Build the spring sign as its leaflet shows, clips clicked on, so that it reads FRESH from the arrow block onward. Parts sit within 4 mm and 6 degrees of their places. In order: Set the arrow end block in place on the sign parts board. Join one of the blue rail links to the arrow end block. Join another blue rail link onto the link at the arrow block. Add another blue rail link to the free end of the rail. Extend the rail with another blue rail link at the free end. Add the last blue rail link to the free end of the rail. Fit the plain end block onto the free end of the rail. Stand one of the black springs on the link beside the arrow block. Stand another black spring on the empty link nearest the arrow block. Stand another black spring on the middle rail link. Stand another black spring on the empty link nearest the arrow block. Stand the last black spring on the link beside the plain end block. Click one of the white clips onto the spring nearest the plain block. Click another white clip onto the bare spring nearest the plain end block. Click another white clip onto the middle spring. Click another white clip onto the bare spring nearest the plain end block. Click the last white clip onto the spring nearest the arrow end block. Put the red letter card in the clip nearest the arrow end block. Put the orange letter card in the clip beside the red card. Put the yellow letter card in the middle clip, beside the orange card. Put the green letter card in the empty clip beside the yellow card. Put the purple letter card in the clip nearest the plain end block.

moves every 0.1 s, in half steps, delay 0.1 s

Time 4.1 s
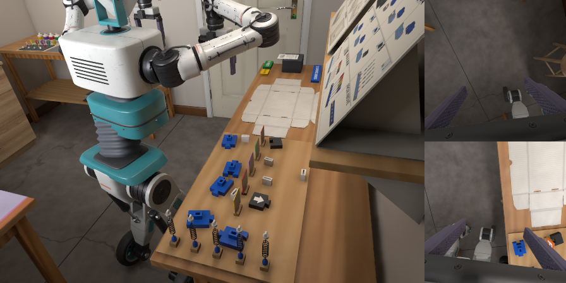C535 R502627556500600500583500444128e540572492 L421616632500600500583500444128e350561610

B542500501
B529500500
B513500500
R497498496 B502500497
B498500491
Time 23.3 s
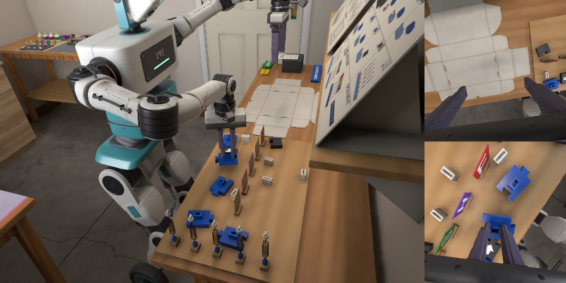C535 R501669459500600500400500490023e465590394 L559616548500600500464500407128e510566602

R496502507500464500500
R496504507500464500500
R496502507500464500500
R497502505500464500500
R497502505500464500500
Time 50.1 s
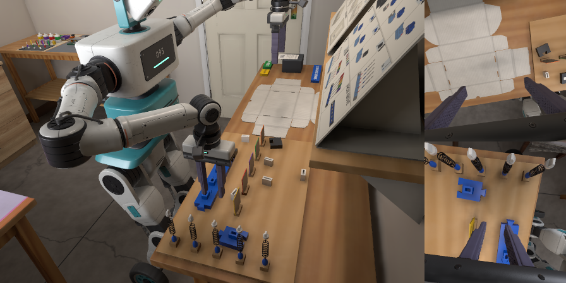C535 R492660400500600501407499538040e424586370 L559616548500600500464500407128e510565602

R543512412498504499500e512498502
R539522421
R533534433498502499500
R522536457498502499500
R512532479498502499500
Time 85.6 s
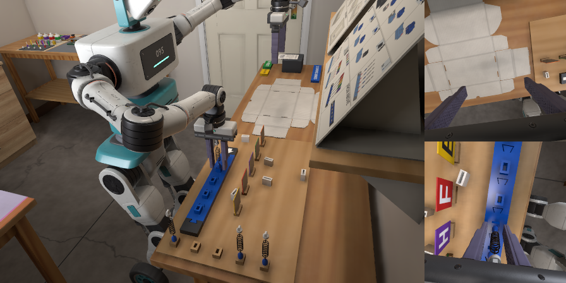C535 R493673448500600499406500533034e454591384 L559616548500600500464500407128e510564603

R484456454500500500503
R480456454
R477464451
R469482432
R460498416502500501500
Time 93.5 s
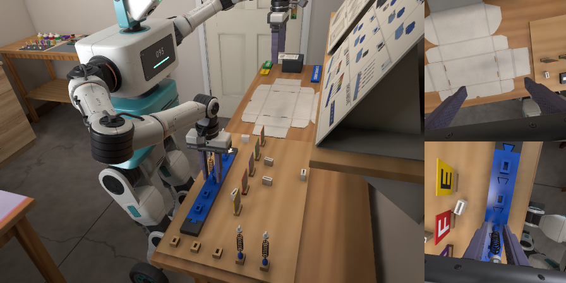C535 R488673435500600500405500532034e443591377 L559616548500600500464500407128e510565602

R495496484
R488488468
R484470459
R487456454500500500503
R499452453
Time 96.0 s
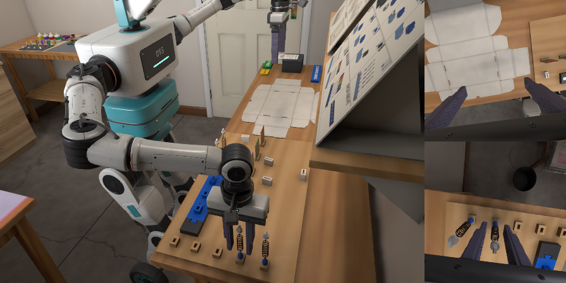C535 R505669364500600500406500533037e432589372 L559616548500600500464500407128e510565602

R500526500
R502534501500502500500
R502532501
R500522500
R500512500
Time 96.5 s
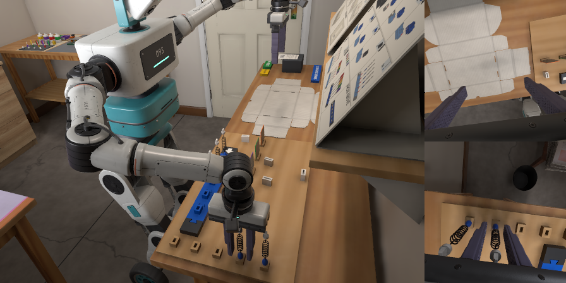C535 R505676364500600500406500535037e433592372 L559616548500600500464500407128e510565602

hold
hold
R500500500500500500463
hold
hold
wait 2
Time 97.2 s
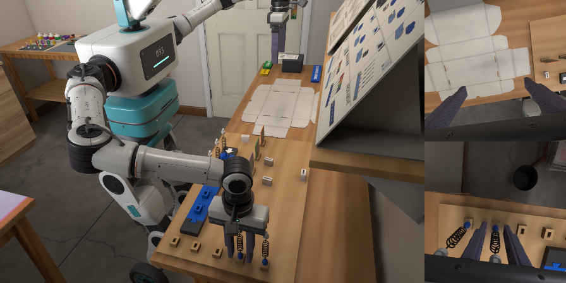C535 R506677364500600500406500535029e433593372 L559616548500600500464500407128e510565602

hold
hold
hold
R500482500
R500462500
R498442503
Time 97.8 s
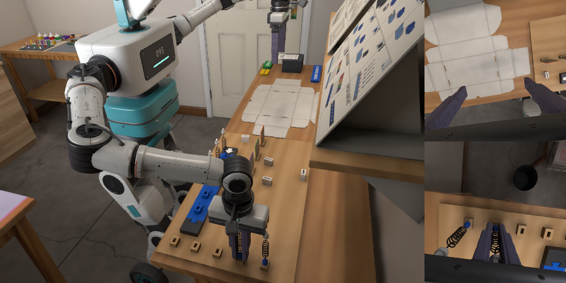C535 R505674364500600500406500535015e432591372 L559616548500600500464500407128e510565602

R493434512
R484444537
R474464563e472480493
R468486583e476486494
R462504593
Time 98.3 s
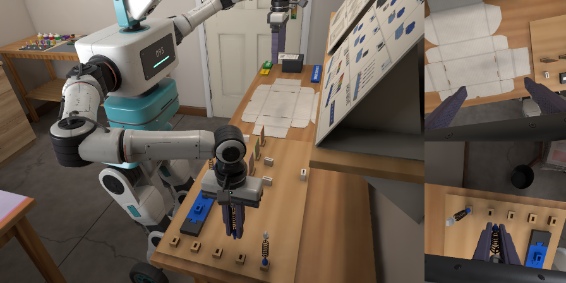C535 R501661375501600499406501535015e425586370 L559616548500600500464500407128e510565602

R460514597
R460518597
R461518598502502501500
R462518596
R462518593
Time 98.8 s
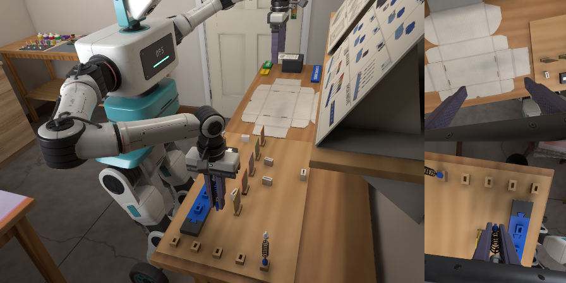C535 R490665401500600499406501535015e423587370 L559616548500600500464500407128e510565602

R465516583
R474512563e519500504
R483508543
R492502523
hold
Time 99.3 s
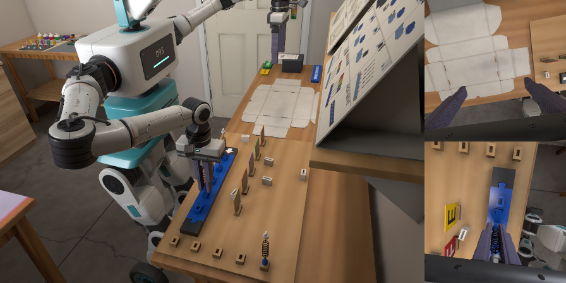C535 R483668419500600500406500535015e427588370 L559616548500600500464500407128e510565602

hold
hold
hold
R500504500500498500500
R502508501500496500500
R502510501
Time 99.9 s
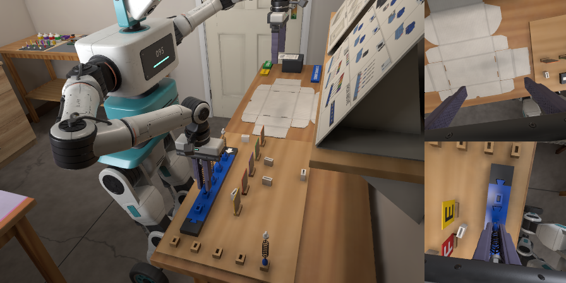C535 R482668420500600500406500534015e427588371 L559616548500600500464500407128e510565602

R500512500
R500516500
R500518500
R500514500
R500508500
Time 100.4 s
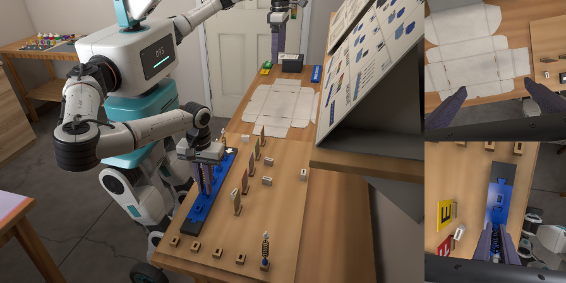C535 R483672420500600500406500534015e428590371 L559616548500600500464500407128e510565602

R500504500
hold
hold
R500502500500498500519
hold
hold
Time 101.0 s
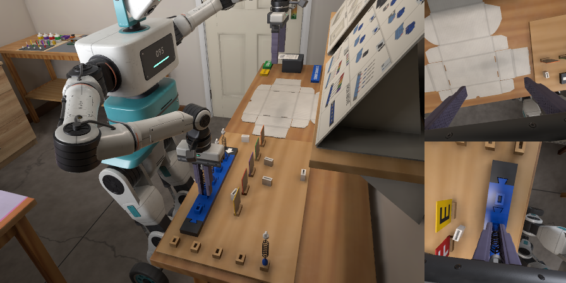C535 R483673420500600500406500533027e428590371 L559616548500600500464500407128e510565602

R500502500
hold
hold
hold
hold
hold
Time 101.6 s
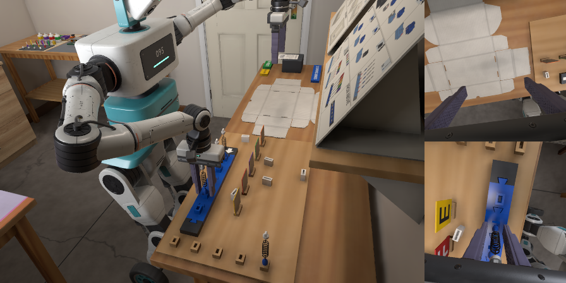C535 R483673420500600500406500533034e428590371 L559616548500600500464500407128e510565602

R495494484
R489488466
R485470457
R486452455500502500503
R507448456
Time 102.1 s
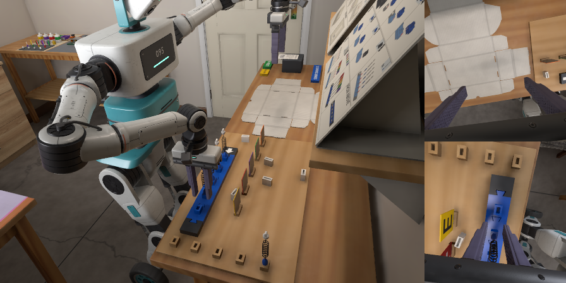C535 R480667411500600500406500534034e419588369 L559616548500600500464500407128e510565602

R530456455500500500500
R555472443
R572484433e537486507
R579490428
R581492429
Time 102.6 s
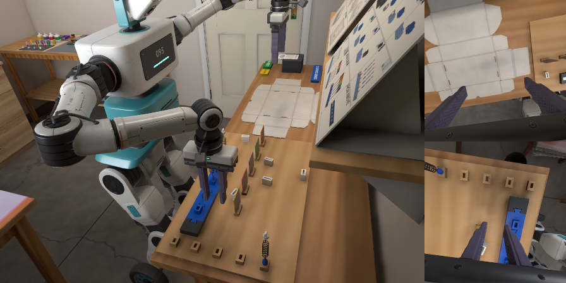C535 R496659394500600501406500534037e425584370 L559616548500600500464500407128e510565603

R581494429
R582492427
R582494427
R576500430
R560516442
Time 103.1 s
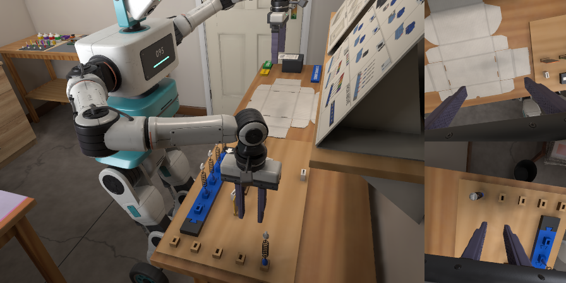C535 R518657375500600501406499534037e443585377 L559616548500600500464500407128e510565602

R541532452
R514546455
R494552453
R486540455
R487520463
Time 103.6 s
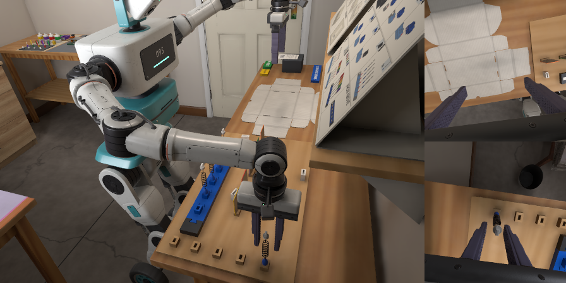C535 R521668362500600500406500534037e449591380 L559616548500600500464500407128e510565602

R491506479
hold
hold
hold
hold
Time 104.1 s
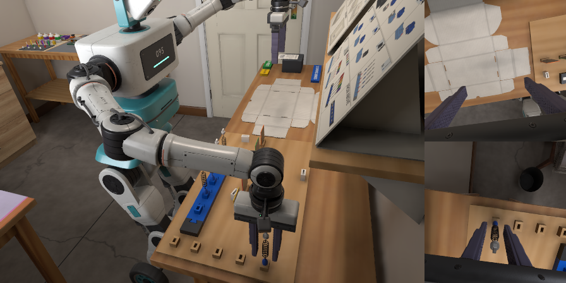C535 R520669359500600500406500534037e448591380 L559616548500600500464500407128e510565602

R500514500
R500526500499500502500
R502532501
R502532501
R500524500
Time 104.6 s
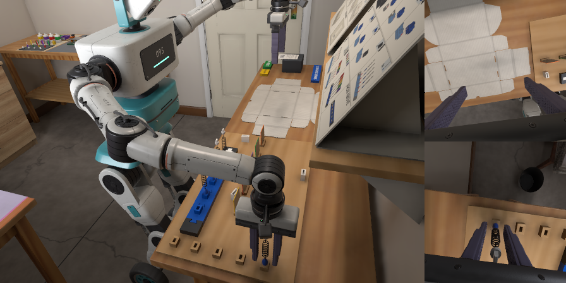C535 R520675359499600500406500533037e450594381 L559616548500600500464500407128e510565602

R500512500
hold
hold
R500500500500502500463
hold
hold
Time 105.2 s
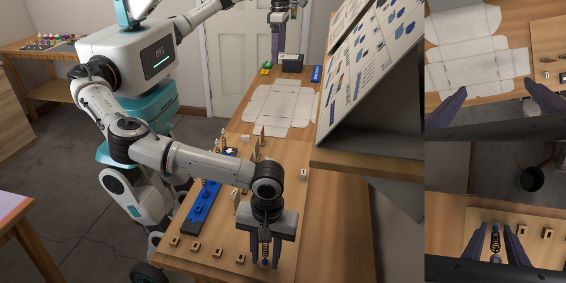C535 R520677359500600500406500534037e450595381 L559616548500600500464500407128e510565602

hold
hold
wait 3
R500498500
R500482500
R500464500
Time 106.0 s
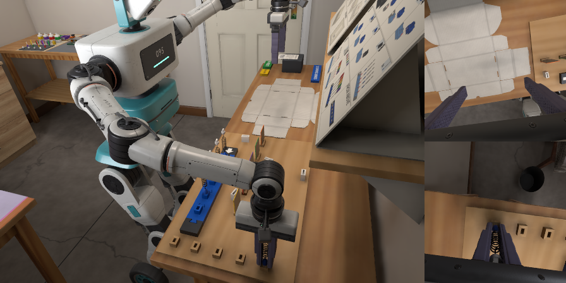C535 R520676359500600500406500534015e450594381 L559616548500600500464500407128e510565602

R496452503
R491452509
R473466528
R451484551e439478466
R435498567
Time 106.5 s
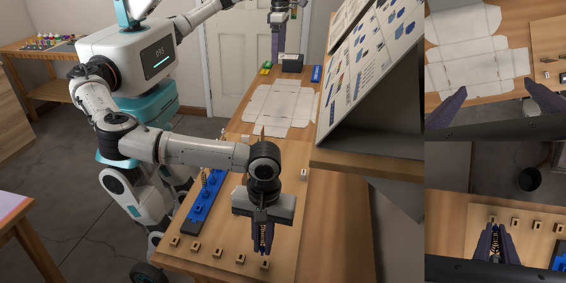C535 R516666364500600499406500534015e440588375 L559616548500600500464500407128e510565602

R428504576
R424508579
R423508581
R425506582
R426506580502498501500
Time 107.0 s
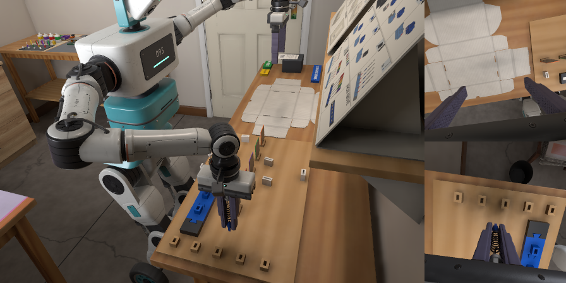C535 R496667385500600499406501534015e421588369 L559616548500600500464500407128e510565602

R427508578
R432506572
R449506554
R466504536
R483502518
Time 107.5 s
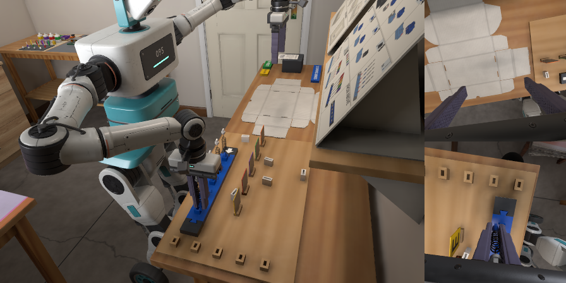C535 R479668403500600499406501533015e413589368 L559616548500600500464500407128e510565602

R494500506502500501500
hold
hold
R502504501e503496499
R503508502e507492499
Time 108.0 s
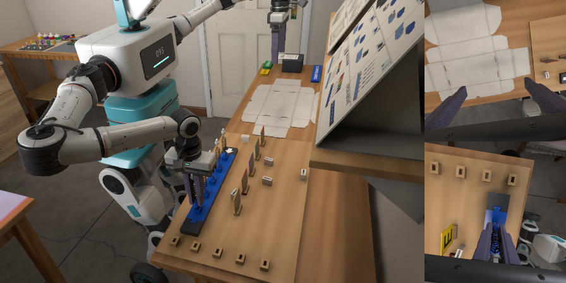C535 R477668404500600500406500533015e413588368 L559616548500600500464500407128e510565602

R502510501e506498501
R500512500
R500516500
R500518500
R500514500
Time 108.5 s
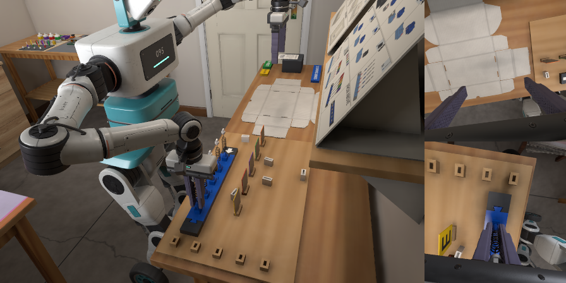C535 R477672404500600500406500533015e414589368 L559616548500600500464500407128e510565602

R500508500
R500504500
hold
hold
R500504500500500500519
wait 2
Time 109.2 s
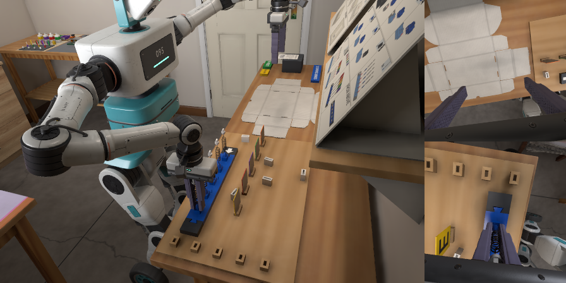C535 R477673404500600500406500534017e414589368 L559616548500600500464500407128e510565602

hold
hold
R500498500
hold
hold
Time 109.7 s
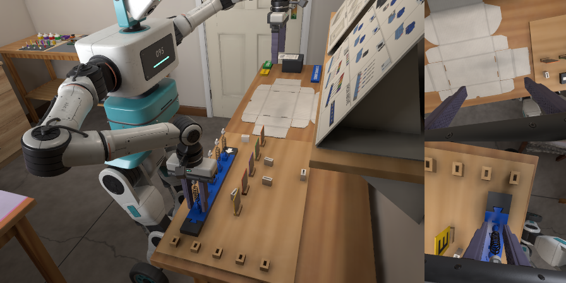C535 R477673404500600500406500533034e414589368 L559616548500600500464500407128e510565602

hold
hold
R500482500
R500462500500500500494
R500438500
R500416500
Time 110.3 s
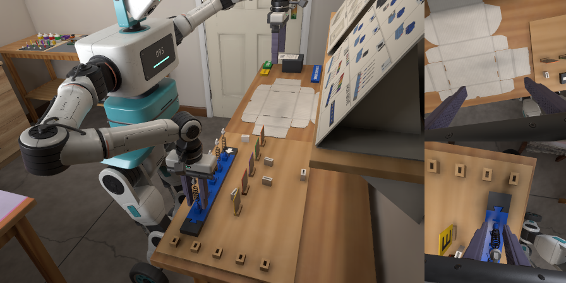C535 R477668404500600500406500533032e412587368 L559616548500600500464500407128e510565602

R500402500
R502400501
R510410506
R523426513499502502500e536466506
R549446527499506502500
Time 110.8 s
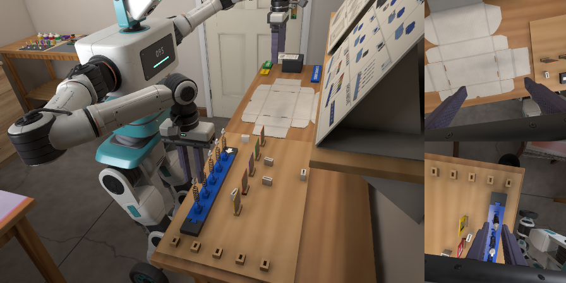C535 R479642405500600500406500534028e415579369 L559616548500600500464500407128e510565602

R573466541500510500500
R583490544500512500500
R577514543500512500500
R563542535500512500500
R550568526501512498500
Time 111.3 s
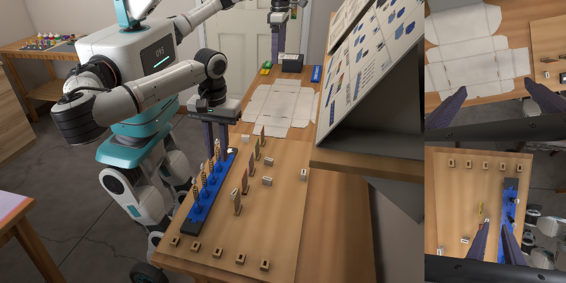C535 R498638416499600499410499543028e438577375 L559616548500600500464500407128e510565602

R536588518501514498500
R522600510499514497500e521534507
R510600506499512497500
R503590502501512498500
R500570500501510498500
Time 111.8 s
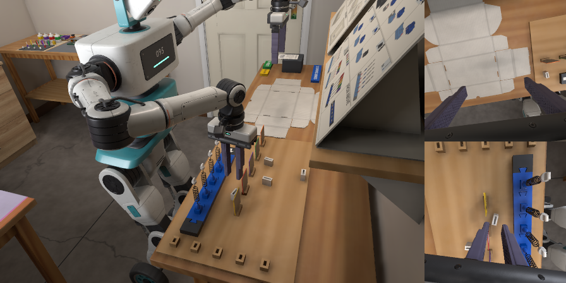C535 R505663420499600499416499554028e445587378 L559616548500600500464500407128e510565602

R498546499
R500522500
R500506500500502500500
hold
hold
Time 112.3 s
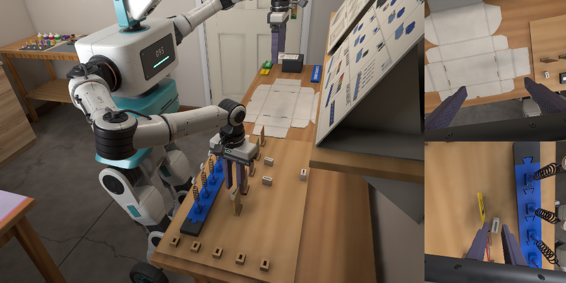C535 R505672420499600500418500557028e445590378 L559616548500600500464500407128e510565602

R500512500
R502526501501502498500
R500532500
R500530500
R500522500
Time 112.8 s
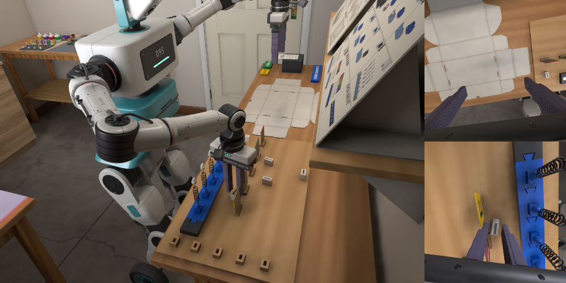C535 R505677420500600500419500558028e445592378 L559616548500600500464500407128e510565602

R500512500
hold
hold
R500500500498500499472
hold
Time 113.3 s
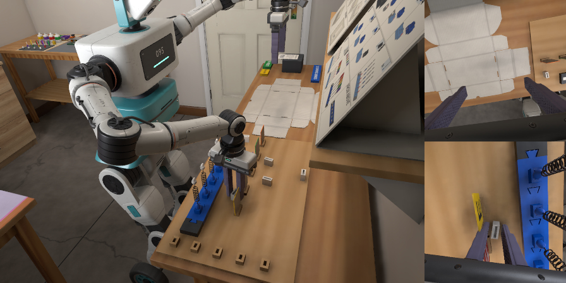C535 R505679420500600500419500558028e446593378 L559616548500600500464500407128e510565602

hold
hold
hold
hold
hold
